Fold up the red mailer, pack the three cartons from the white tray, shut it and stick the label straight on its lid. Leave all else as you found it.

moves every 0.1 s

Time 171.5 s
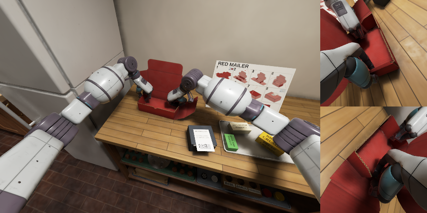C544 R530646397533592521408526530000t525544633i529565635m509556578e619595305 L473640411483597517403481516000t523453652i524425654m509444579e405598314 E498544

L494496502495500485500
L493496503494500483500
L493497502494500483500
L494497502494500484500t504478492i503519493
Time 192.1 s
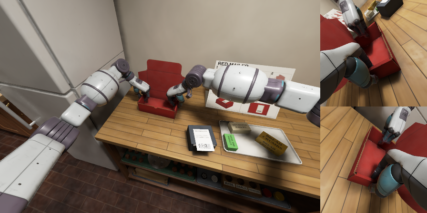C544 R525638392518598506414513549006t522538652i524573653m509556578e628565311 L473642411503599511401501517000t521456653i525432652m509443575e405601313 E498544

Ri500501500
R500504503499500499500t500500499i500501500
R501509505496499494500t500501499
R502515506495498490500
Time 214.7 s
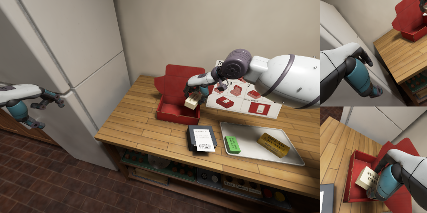C544 R544609372507599508420501560030t521524653i522593655m509556579e651560287 L397590329506599516469517407048t521489653i521395655m508446593e345605213 E498544

R455513514500481500500
R455516513500481500500
R455518513500481501500e466512533
R458516512501482501500
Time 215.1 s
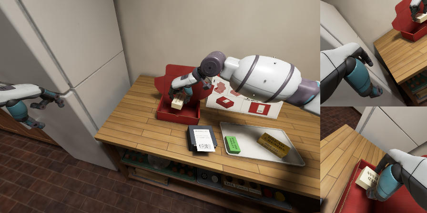C544 R524616378504600509406501534030t522524653i522593655m509556579e638566301 L397589329506599516469517407048t521489653i521395655m508446593e345605213 E498544

R473510508501488500500
R489505503
hold
hold
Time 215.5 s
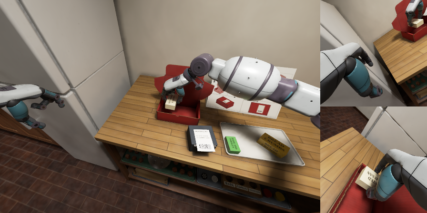C544 R517619381503599510403501523030t522524653i522593655m509556579e632568306 L397590329506599516469517407048t521489653i521395655m508446593e345605213 E498544

hold
hold
hold
hold
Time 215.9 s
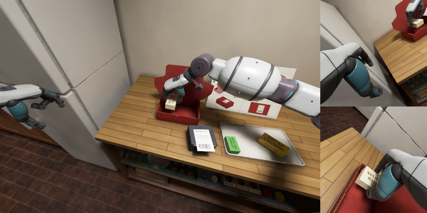C544 R517619381503599510403500523030t522524653i522593655m509556579e632568306 L397590329506599516469517407048t521489653i521395655m508446593e345605213 E498544

R500500500
hold
hold
hold
R503514512
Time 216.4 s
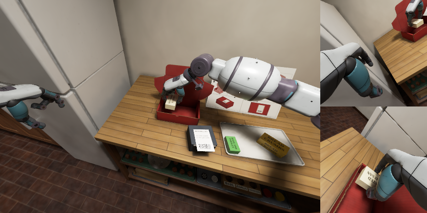C544 R517619381503599510403500524030t522524653i522593655m509556579e632568306 L397590329506599516469517407048t521489653i521395655m508446593e345605213 E498544

R506528521
R506539519
R503538509e496514499
R500536501e498513498
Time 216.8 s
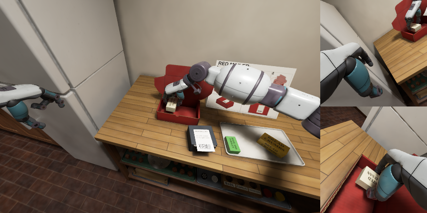C544 R519632387503600509403501524030t522524653i522593655m509556579e629573307 L397590329506599516469517407048t521489653i521395655m508446593e345605212 E498544

R500532499e498513498
R499526499t499512498e498512498
R500518500e498508498
R500511500e499504499
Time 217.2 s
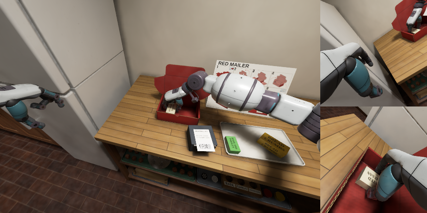C544 R518643387503599510403500524030t521524653i522593655m509556579e628578306 L397589329506599516469517407048t521489653i521395655m508446593e345605213 E498544

hold
hold
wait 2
Rt501506499i501494499
Rt500501500i500500501
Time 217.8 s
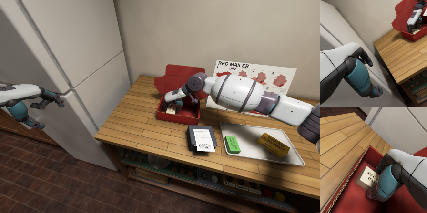C544 R519644387503599510403500524031t521523653i522594655m509556579e628578306 L397589329506599516469517407048t521489653i521395655m508446593e345605213 E498544

Rt500499500i500501500
hold
Rt500499500i500500499
Rt500499500i500501500
Rt500495500i500505500m500500501
Rt500493500i500507500m500499506
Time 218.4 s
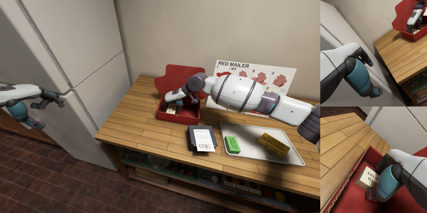C544 R519644387503599510403500524037t521519653i522598655m509556579e628578306 L397589329506599516469517407048t521489653i521395655m508446593e345605213 E498544

Rt500495500i500504500m500500507
Rm500500507
Rm500500507
Rm500499506
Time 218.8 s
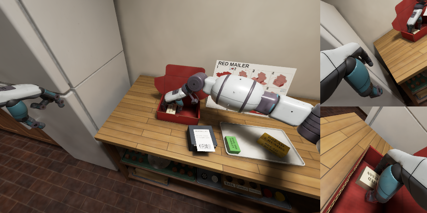C544 R519644387503599510403500524042t521515653i522600655m509555589e628578306 L397589329506599516469517407048t521489653i521395655m508446593e345605213 E498544

Rm500499505
hold
R500493500
R500480500
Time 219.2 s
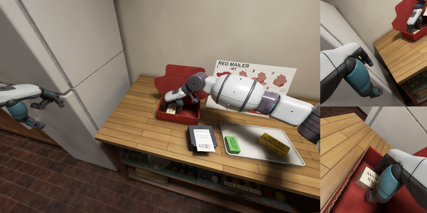C544 R518642387503599510403500524042t521515653i522600655m509555593e628578306 L397590329506599516469517407048t521489653i521395655m508446593e345605213 E498544

R500465500
R500454500
R503448497499502500500t500497500i499504500e507476501
R509446495499505500500t500493500i499507500e512473497
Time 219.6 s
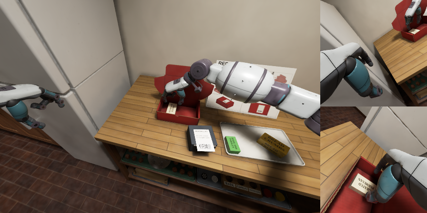C544 R519624386503599510403500525044t521514653i521603655m509555593e630571307 L397590329507599516469517407048t521489653i521395655m508446593e345605213 E498544

R519456490499510500500t500492500i500508500e521475488
R529471485499515499500
R535482482499519499500
R537486481500520499500i500501500
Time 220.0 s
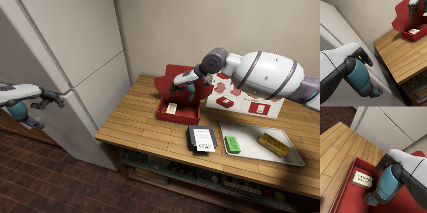C544 R531612381506599508411502545054t521507653i521609655m509555593e640563300 L397590329507598516469517407048t521489653i521395655m508446593e345605213 E498544

R537489481499520500500
R537491481499519499500
R537492481499520499500
R537495481499520499500
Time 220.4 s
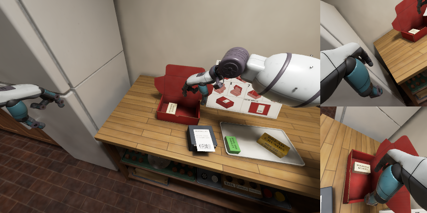C544 R546608373509599505427503568055t521507653i521609655m509555593e651559287 L397590329507598516469517407048t521489653i521395655m508446593e345605213 E498544

R537497481499520500500e522489468
R538499481499519500500
R538501481499519500500
R538503481498520499500
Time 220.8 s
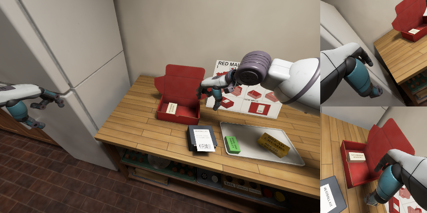C544 R561608365509600502448503585055t521507653i521609655m509555593e660556273 L397589329507598516469517407048t521489653i521395655m508446593e345605213 E498544

R538504481498520499500
R538505481498520500500
R539506480498520500500
R539505481499520500500
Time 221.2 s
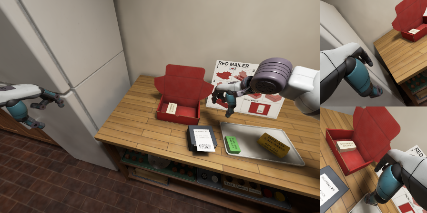C544 R576610357509600497474506596055t521507653i521609655m509555593e666554260 L397589329507598516469517407048t521489653i521395655m508446593e345605213 E498544

R539505481499519499500
R538506480498519499500
R539506481498520500500
R539506481498520500500
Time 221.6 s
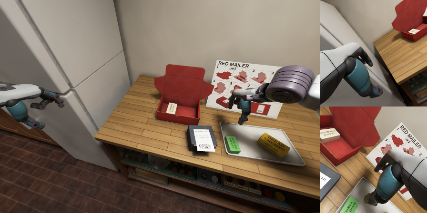C544 R592612349507599493501507600055t521507653i521609655m509555593e670550247 L397589329507598516469517407048t521489653i521395655m508446593e345605213 E498544

R539505481499520500500
R538505480499520499500
R539505480498520499500
R538505481498519500500
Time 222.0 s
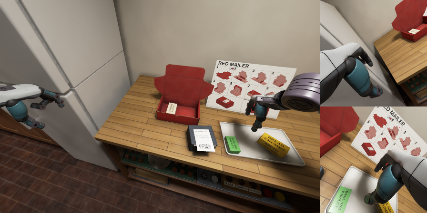C544 R607614341505599489528509595055t521507653i521609655m509555593e672546235 L397589329507598516469517407048t521489653i521395655m508446593e345605213 E498544

R539505481498519500500
R539506480498520500500
R539505480499520499500
R538505481499520499500
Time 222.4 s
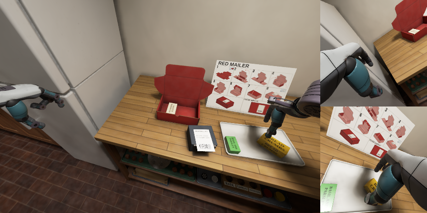C544 R623616333501599487553510584055t521507653i521609655m509555593e673542224 L397589329507598516469517407048t521489653i521395655m508446593e345605213 E498544

R539505481498520500500e501494479
R539505481498520500500
R539505481499519500500
R539507479498519499500
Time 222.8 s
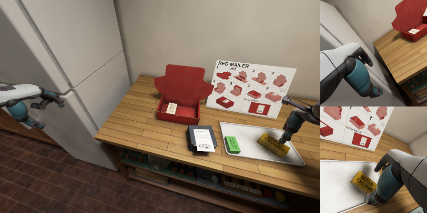C544 R636618326497599485572512569055t521507653i521609655m509555593e673539215 L397590329507598516469517407048t521489653i521395655m508446593e345605213 E498544

R531505484498516499500
R516502492
hold
hold
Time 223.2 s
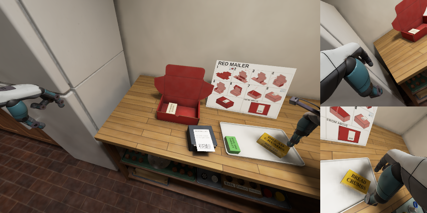C544 R644619322496599484581513558055t521507653i521609655m509555593e673537212 L397590329506599516469517407048t521489653i521395655m508446593e345605213 E498544

R499500500500500500500
R499503501
R494519508500499500500
R488536516500498500500
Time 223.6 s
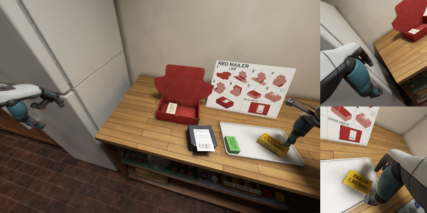C544 R643624324496599484580513558055t521507653i521609655m509555593e673538214 L397589329506598516469517407048t521489653i521395655m508446593e345605213 E498544

R487545518500498500500
R491542515500498500500
R495535508
R498529501
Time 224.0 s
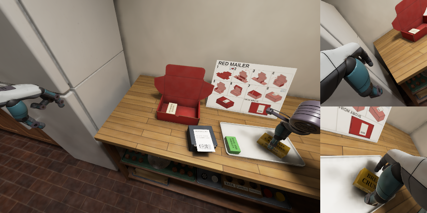C544 R639640328496599484579513560055t521507653i521609655m509555593e673543224 L397590329506599516469517407048t521489653i521395655m508446593e345605212 E498544

R499517499
hold
hold
R500500500t500502500i500499500
Rt500506500i500495500
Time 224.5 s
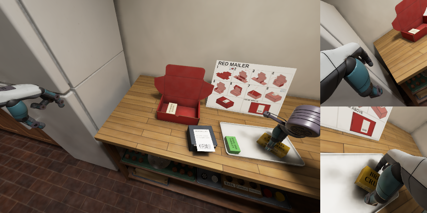C544 R639643328496599484579513560053t521508653i521609655m509555593e673544226 L397590329506599516469517407048t521489653i521395655m508446593e345605213 E498544

Rt500509500i500492500
Rt500511500i500490500
Rt500511500i500490500
Rt500509500i500490500
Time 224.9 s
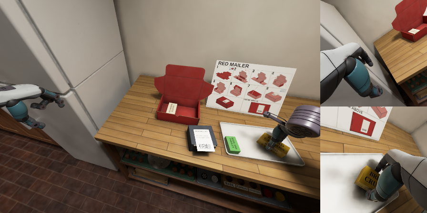C544 R639643328496599484579513560035t521520653i521596655m509555593e673544226 L397590329506599516469517407048t521489653i521395655m508446593e345605213 E498544

Rt500501500i500497500m500500499
Rt501506499i501493499m500500496
Rt501511498i502487498
Rt501512498m500500496
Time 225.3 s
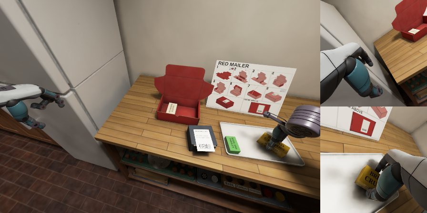C544 R639643328496599484579513560032t521522653i522594654m509555589e673544226 L397590329506599516469517407048t521489653i521395655m508446593e345605213 E498544

R500498500t501514498i502486498m500500496
R500491500m500500496
R500481500i502485498m500500496
R500469500m500500496
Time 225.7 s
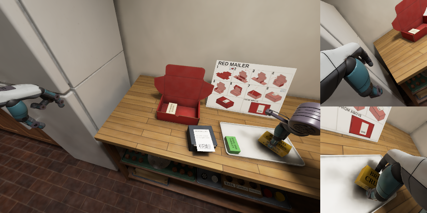C544 R639638328496599484579513560031t521522653i522594655m509555584e673543225 L397590329506599516469517407048t521489653i521395655m508446593e345605213 E498544

R500460500
R499455500i501486498m500500496
R500457499
R500471500
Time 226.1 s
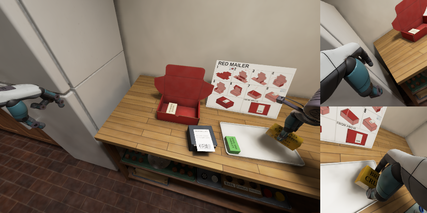C544 R639621328496599485579512560031t522522653i521593655m509555580e673540220 L397590329506599516469517407048t521489653i521395655m508446593e345605213 E498544

Rm500501499
hold
hold
hold
